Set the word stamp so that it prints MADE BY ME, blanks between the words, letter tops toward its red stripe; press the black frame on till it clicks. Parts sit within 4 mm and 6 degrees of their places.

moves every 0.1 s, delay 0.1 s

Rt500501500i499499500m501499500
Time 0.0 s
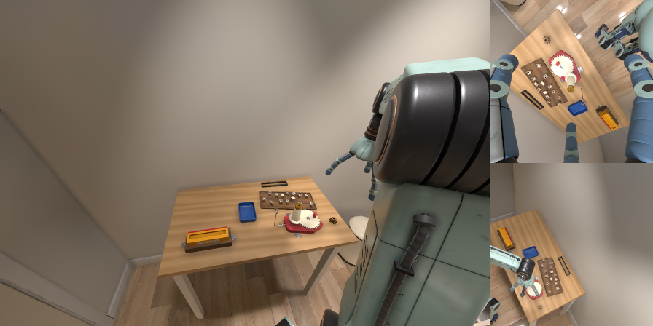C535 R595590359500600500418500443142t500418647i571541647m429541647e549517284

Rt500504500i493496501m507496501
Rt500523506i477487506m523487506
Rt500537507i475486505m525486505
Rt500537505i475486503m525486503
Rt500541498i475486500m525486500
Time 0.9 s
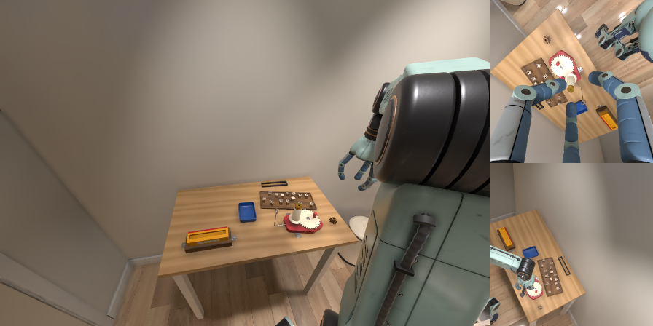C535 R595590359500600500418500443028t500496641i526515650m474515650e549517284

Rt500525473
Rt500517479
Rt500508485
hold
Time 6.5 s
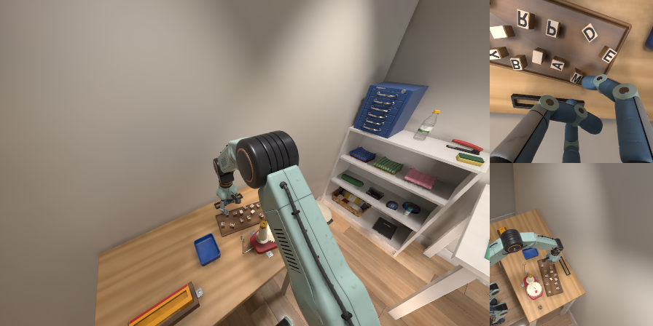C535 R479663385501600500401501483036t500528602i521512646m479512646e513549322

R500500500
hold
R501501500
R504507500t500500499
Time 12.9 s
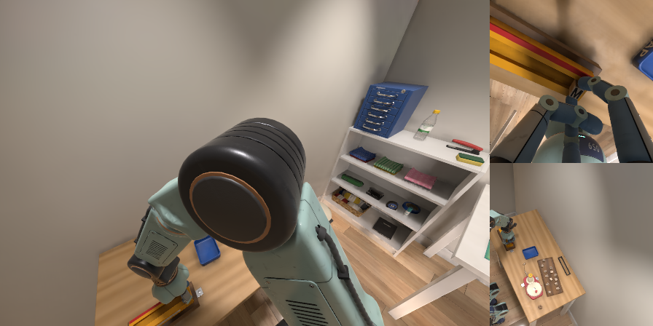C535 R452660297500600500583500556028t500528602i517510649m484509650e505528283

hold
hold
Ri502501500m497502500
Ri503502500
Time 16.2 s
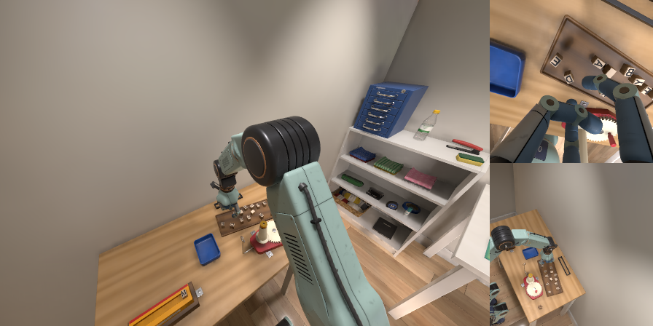C535 R488656377500600499592501538036t500528602i522512646m479513647e519540317

R522519525t500500501
R514517517501501499500
R506510509
Rt500500499
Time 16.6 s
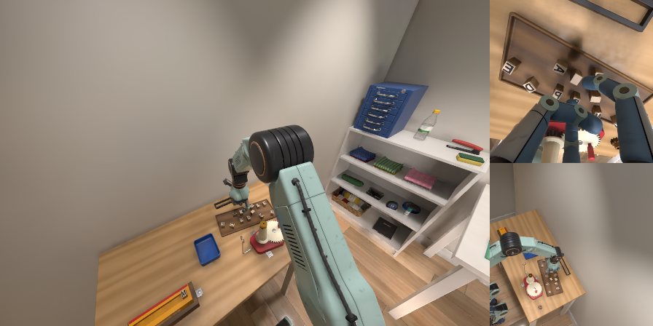C535 R496664387500600500593500536036t500528603i522512646m479513647e520546323

hold
hold
Rt500500501
Rt500500501
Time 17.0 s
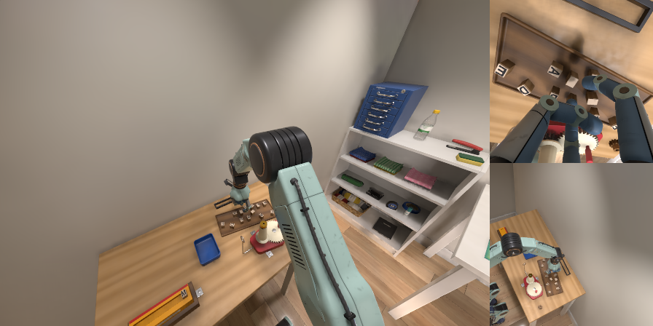C535 R496664388500600500593500536036t500529602i522512646m479513647e520546323

R499503499
R496509497
R495513496
R497514498499500500500t500500499
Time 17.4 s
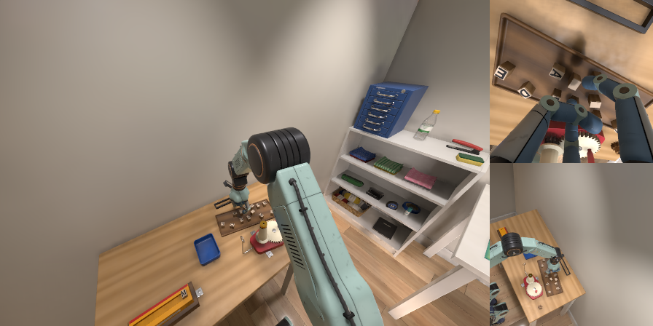C535 R495667387500600500593500536036t500529603i522512646m479513647e519547324

R499512499
R500509500t500499500
R500505500t500500501
R500502500
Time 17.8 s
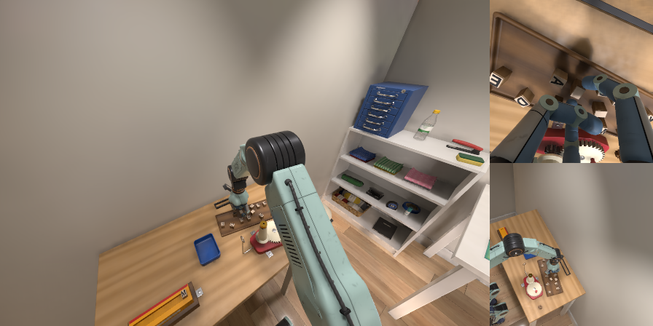C535 R495671386500600499593500536036t500528602i522512646m479513647e518550326

hold
Rt500500499
hold
Ri497499501m503498501
Rt500500501
Rt500500501i497498501
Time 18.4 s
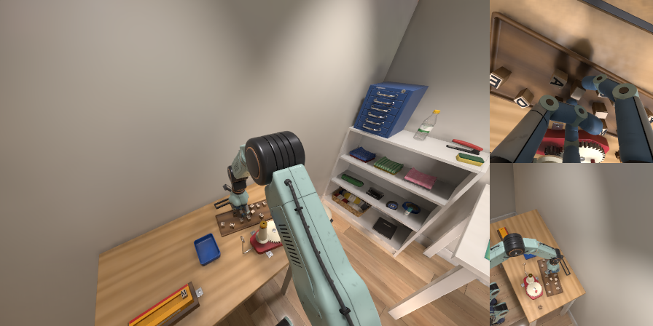C535 R495671386500600499593500536034t500528602i520512647m480512647e518550326

Ri497498501m503498501
hold
Rt500500499i497498500m503498500
Ri497498500m504498500
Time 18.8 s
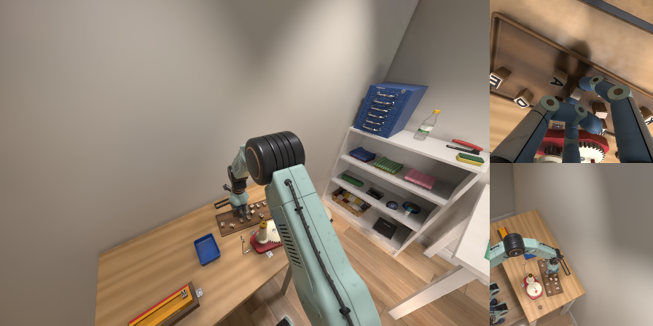C535 R495671386500600499593500536030t500528603i518510648m483510648e518550326

Ri497498500m504498499
Rm504498499
Rt500500501i496499500m505498499
Ri495499499
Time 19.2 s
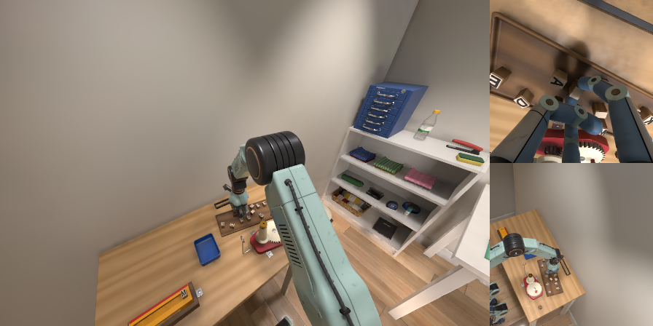C535 R495671386500600499593500536028t500528602i517509649m484508649e518550326

hold
R500501500t500500499
Rm505499498
hold
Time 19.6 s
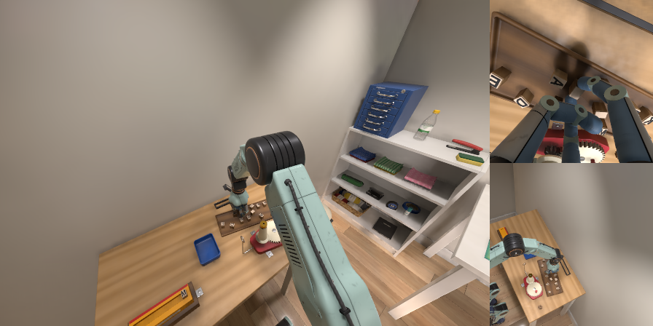C535 R495671386500600499593500536028t500528602i517509649m484508649e518550326

hold
R500502500
hold
hold
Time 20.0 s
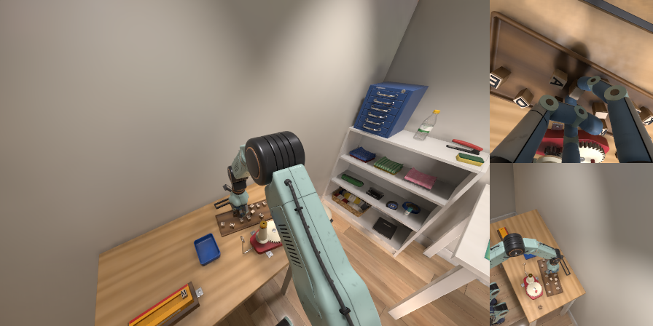C535 R495671386500600499593500536027t500528602i517509649m484508649e518550326

hold
R499490499
R498479498
R494469489500499500500
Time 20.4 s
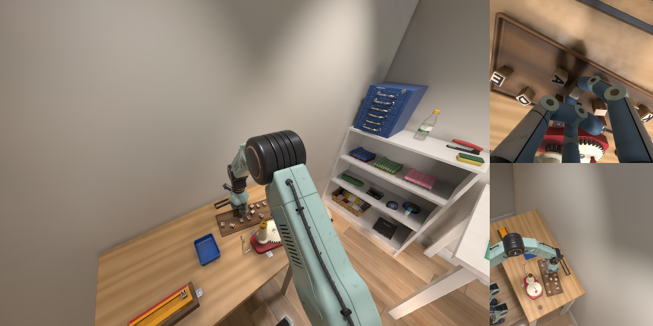C535 R494667386500600499593500536027t500528602i517509649m484508649e519547324

R488464479
R480466466500498500500
R475474457500497500500
R471482452500497500500
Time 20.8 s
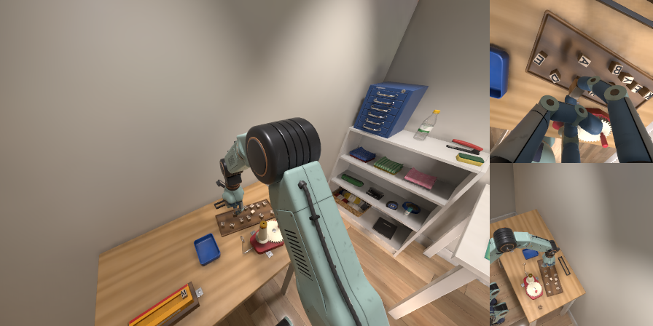C535 R487653372500600500592500539027t500528602i517509649m484508649e519536311

R470489450499496500500
R469494449499496500500
R470498449499496500500
R469500448499496500500
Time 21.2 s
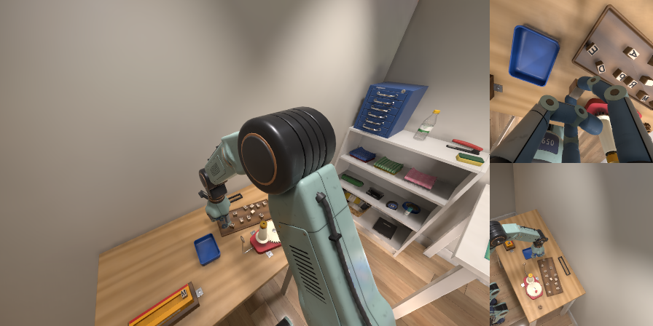C535 R473650350501600500590499544027t500528602i517509649m484508649e516529299

R469500448499496501500
R470500449500496501500
R470500450500497500500
R469500450499497500500
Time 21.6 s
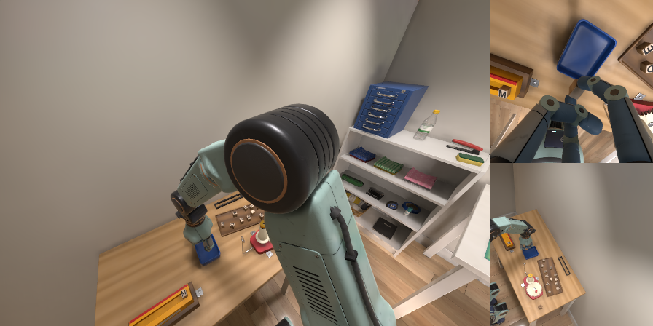C535 R460650326501600501587499549027t500528602i517509649m484508649e513527290

R469500450499496501500
R470501449499496501500
R470501449499496500500
R471501453499497500500
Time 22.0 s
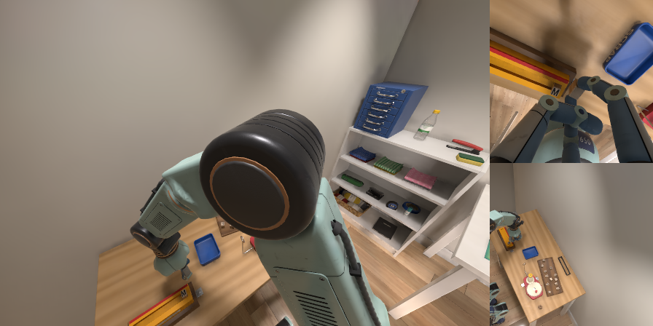C535 R447650303501600501584499554027t500528602i517509649m484508649e507527283

R473502457499498501500
R480506467
R486509477500499500500
R493507489
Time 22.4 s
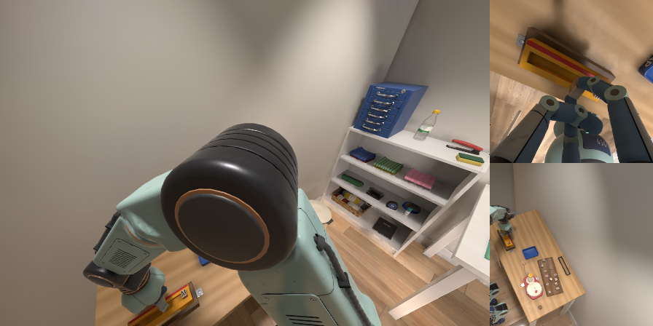C535 R438652288501600501583499556027t500528602i517509649m484508649e501529279

hold
R500500500499500501500
hold
hold
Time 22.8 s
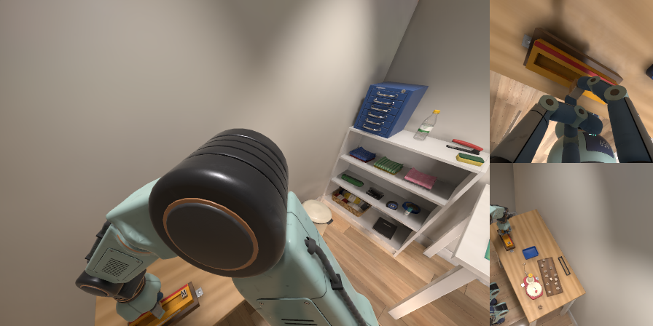C535 R438653287500600500583500556027t500528602i517509649m484508649e501529279

hold
hold
R500499501
hold
hold
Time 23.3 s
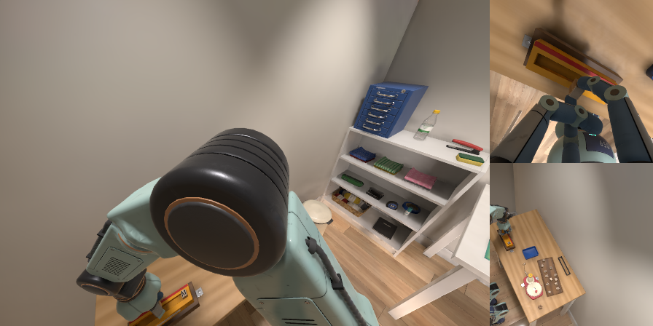C535 R438652287500600500583500556027t500528602i517509649m484508649e501529279

hold
R501504500
R502508500500499499500
R502511500500498499500
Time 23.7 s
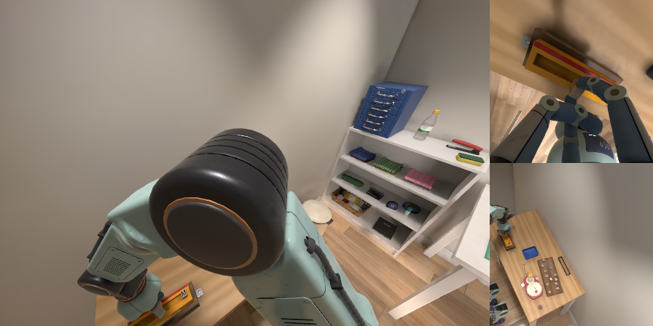C535 R438654287500600500582500557027t500528602i517509649m484508649e500530279

R500511500500498499500
R500510500
R500509500500499500500
R500507500
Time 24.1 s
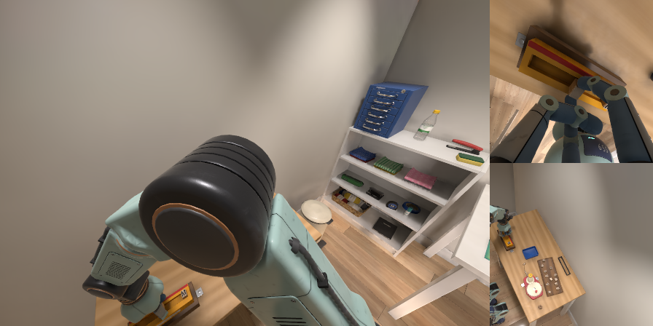C535 R438659287501600500581499559027t500528602i517509649m484508649e497532280

R500505500
R500503500
hold
hold
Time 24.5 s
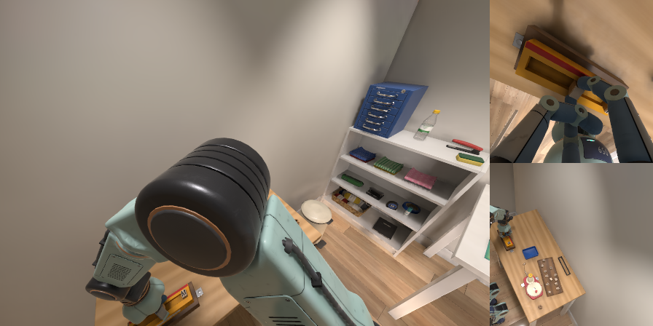C535 R438660287501600500581499559027t500528602i517509649m484508649e496532280

Rt500500501i503502500m497502500
hold
hold
Ri503502500m497502500
hold
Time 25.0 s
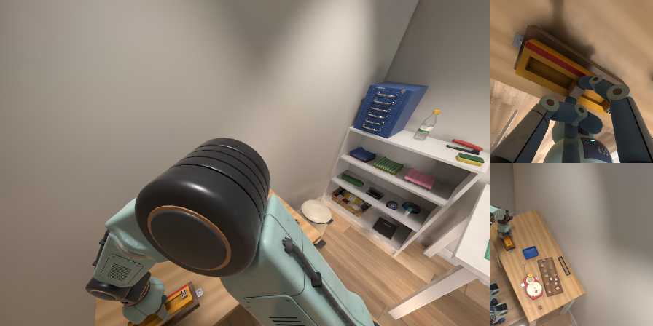C535 R438660287501600500581499559034t500529602i521511649m480510648e496532280

Rt500500499i502502499m498502499
Ri502502499m498502499
Rt500499500i502502499m498502499
Rt500500501i501501499
Ri500500499m500501499
Ri499499499m500500499
Rt500500499
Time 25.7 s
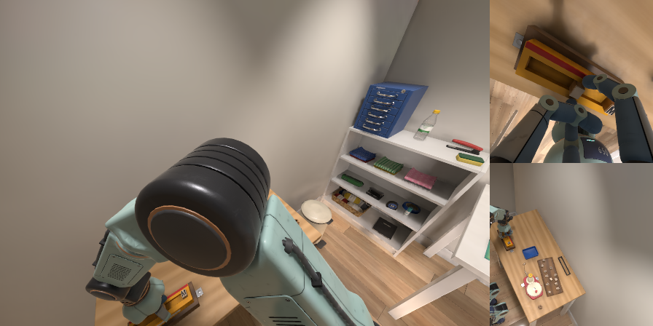C535 R438660287501600500581499559036t500528603i522513647m479512647e496532280

R501498500
R502489502
R504480508500498500500
R513480523500494500500
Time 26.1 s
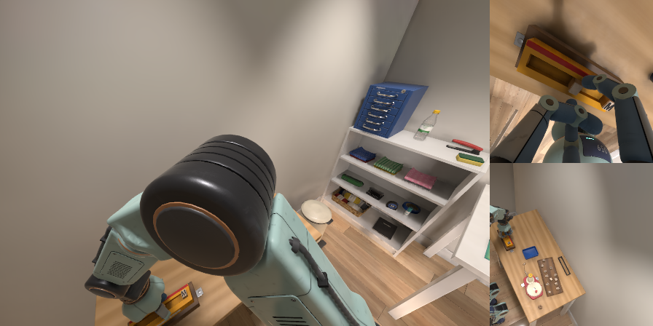C535 R439655289501600500580499560036t500528602i522512647m479512646e500530280

R522487539500489500500t500500501
R527494549500484500500
R528498552500480500500t500500499
R529500553500478499500t500500499
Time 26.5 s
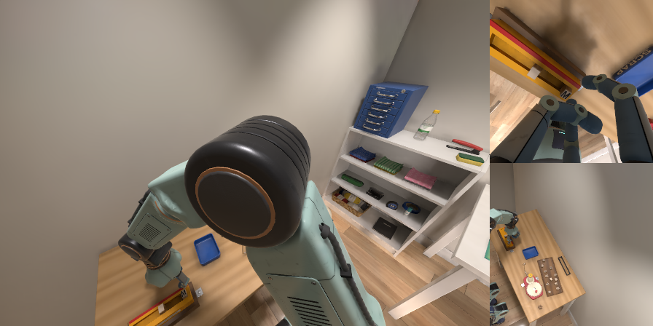C535 R450652309500600500564500577036t500528602i522512647m479512646e508527286

R529500552500478499500
R529500553501478500500t500500501
R529500553501478500500
R529500553501477500500
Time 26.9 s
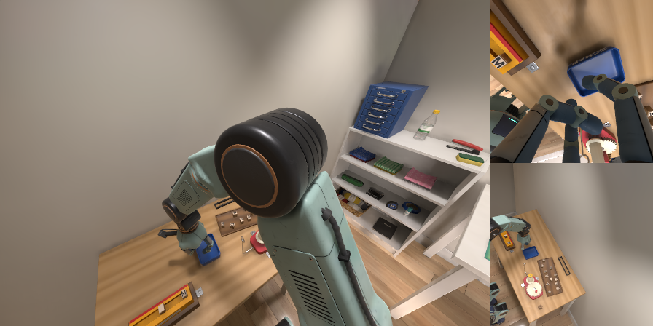C535 R462652333500600500536500593036t500528602i522512647m479512646e512528294

R529500554500476500500
R528501553500477499500
R529502554501477499500t500500499
R529505553501478500500
